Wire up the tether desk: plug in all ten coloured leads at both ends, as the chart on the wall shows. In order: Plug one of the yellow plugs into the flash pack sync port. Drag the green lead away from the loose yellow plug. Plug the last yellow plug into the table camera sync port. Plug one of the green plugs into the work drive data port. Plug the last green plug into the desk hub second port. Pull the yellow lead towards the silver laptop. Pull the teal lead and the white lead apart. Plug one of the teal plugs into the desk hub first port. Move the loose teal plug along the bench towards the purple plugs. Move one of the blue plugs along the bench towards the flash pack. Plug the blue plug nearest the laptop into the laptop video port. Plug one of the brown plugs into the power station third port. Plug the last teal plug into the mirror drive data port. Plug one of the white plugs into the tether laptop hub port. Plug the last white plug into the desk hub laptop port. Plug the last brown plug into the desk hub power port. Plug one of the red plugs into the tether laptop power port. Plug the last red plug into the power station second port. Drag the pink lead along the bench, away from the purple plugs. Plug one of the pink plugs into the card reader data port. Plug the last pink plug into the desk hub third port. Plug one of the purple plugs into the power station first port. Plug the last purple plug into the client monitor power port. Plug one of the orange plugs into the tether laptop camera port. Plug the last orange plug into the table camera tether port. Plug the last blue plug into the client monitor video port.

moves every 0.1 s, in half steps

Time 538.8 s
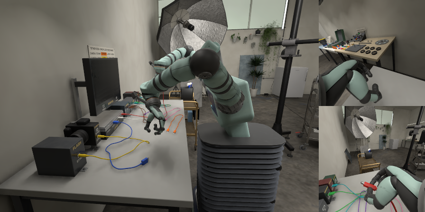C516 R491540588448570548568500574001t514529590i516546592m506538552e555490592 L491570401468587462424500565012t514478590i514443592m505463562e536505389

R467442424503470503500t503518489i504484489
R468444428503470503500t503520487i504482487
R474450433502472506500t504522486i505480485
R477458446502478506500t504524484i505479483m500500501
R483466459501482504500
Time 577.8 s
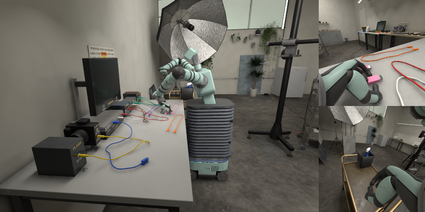C516 R517570784475587543587500550000t514532591i516547591m505537562e564510792 L509606564480574436404500529013t515479590i514443591m505464562e534527564

Li501505500
Lt500496500i500505500
Li500499500
hold
Lt500498500
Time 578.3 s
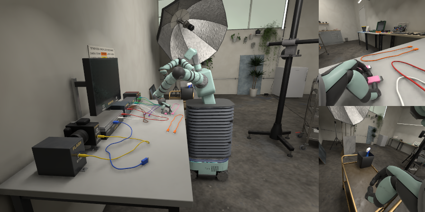C516 R517570784475587544587500550000t514532591i516547591m505537562e564510792 L509606564480574436404500529007t515474590i515445591m505464562e534527564

Lt500498500
Lt499497500
Lt499501500
Lt500493496i501509496m500500499
Lt502484491i503517491m500500497
Lt503478486i504521487
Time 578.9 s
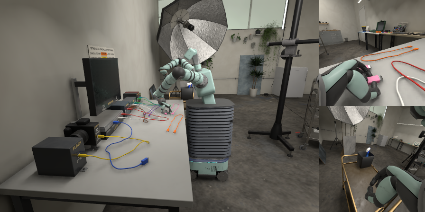C516 R517570784475586544587500550000t514532591i516547591m505537562e564510792 L509606564480574436404500529005t515472590i515446590m505463561e534527564

Lm500500497
Lm500500497
Lt502477485i504521487
Li504521486m500500497
L501496498
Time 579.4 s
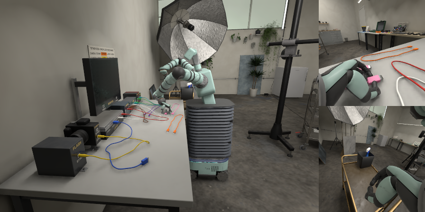C516 R517570784475586544587500550000t514532591i516547591m505537562e564510792 L509606564480574436404500529004t516472591i515447591m505463556e534527564

L501486498
L502468499500502500500t502477484i504522486m500500498
L503436503500508500500
L501412512500514500500
L493420537500520500500i504522484m500499499
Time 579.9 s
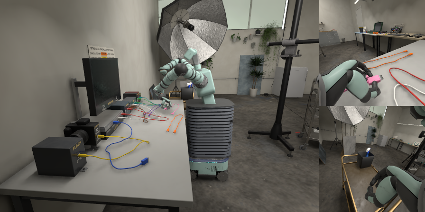C516 R517570784475586544587500550000t514532591i516547591m505537562e564510792 L508594565476575438406499535004t516472591i515447592m505463554e539519563

L484442564498526501500
L477466583498528499500
L475486592499528498500
L476496596500528500500
L476500596500528500500
